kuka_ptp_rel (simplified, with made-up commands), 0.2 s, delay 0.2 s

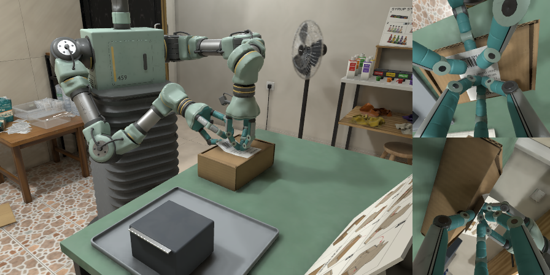R joints 36 -3 -55 113 13 -97 70, 554 111 101, 90 29 -33, 32 10 94, 21, tips 0 -22 147, 14 8 146, -14 8 146. L joints 96 19 -97 66 130 -105 23, 610 128 85, 1 0 -100, -54 84 -1, 0, tips 0 7 146, 7 -2 146, -4 -3 146. Torso joints 292. Base. Camera 1269 -411 454, -78 50 -38, 53 85 1

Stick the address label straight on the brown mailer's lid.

R: PTP_REL {A1 -1.00, A2 0.05, A3 -0.01, A4 1.70, A5 -0.08, A6 -1.20, A7 -0.14}
R: GRIP(17.2)
R: SET_thumb({thumb_x 0.0, thumb_y 0.9, thumb_z -0.5})
L: PTP_REL {A1 0.04, A2 0.01, A3 -0.01, A4 0.09, A5 0.01, A6 -0.01, A7 0.08}
L: GRIP(14.6)
